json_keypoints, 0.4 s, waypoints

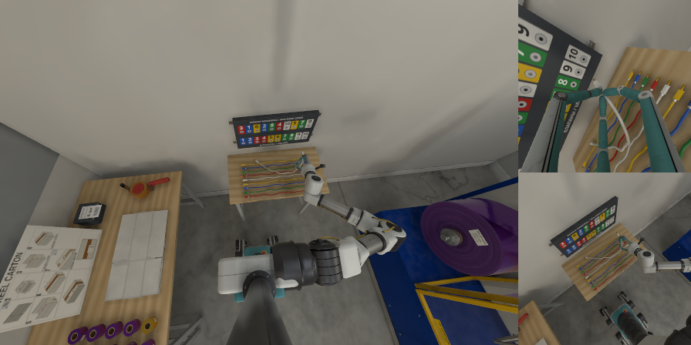R 601 -339 167, 84 -9 -54, -54 7 -84, 4, tips 0 -12 200, 7 -1 196, -7 -1 196. Base. Camera 42 -16 1138, 45 -3 -89, -9 -100 -1
{"arm": {"points": [500.2, -327.8, 232.0, 607.1, -339.9, 177.4, 594.2, -338.2, 157.1], "thumb": [0.0, -11.8, 200.5], "index": [6.9, -0.6, 195.9], "middle": [-6.6, -0.6, 195.6]}, "base": [0.0, 0.0, 0.000]}

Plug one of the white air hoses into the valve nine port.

{"arm": {"points": [580.7, -339.8, 233.6, 690.3, -336.1, 182.8, 674.5, -336.6, 157.5], "thumb": [0.0, -9.0, 199.8], "index": [-11.1, -6.4, 188.1], "middle": [11.3, -6.0, 187.7]}, "base": [0.0, 0.2, 0.000]}
